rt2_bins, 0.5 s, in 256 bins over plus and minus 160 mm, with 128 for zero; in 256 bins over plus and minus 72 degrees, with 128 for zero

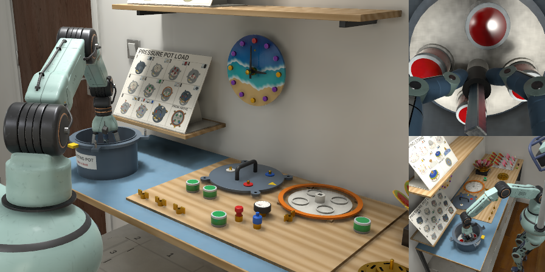R 476 420 59, 0 -2 -100, -41 91 -2, 23, tips 0 -19 146, 18 9 146, -17 9 146. Base. Camera -559 -1017 658, 70 65 -29, 68 -74 0

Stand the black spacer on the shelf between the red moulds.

0 128 128 128 128 128 128 194 128 108 135 148 142 137 109 141 136 128 128 128
